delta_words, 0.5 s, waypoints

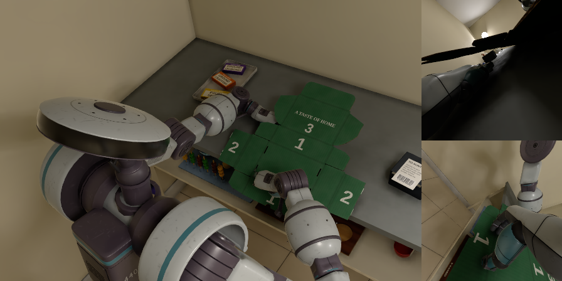R 24 1349 1048, 23 90 36, -78 -5 62, 74, tips 21 11 153, 30 105 155, 6 105 155. L 84 1413 1356, 40 88 -25, -74 47 48, 35, tips 72 -128 92, 38 -177 120, 6 -189 126. Base. Camera 2215, -11 71 70, 99 15 0

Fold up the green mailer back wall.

R right 40 up 31 away 54 tipaway 0 close 1t500500500i500500500 L right 2 down 1 near 2 tipaway 0 open 1t501500500i499501500m500500500 B500500500
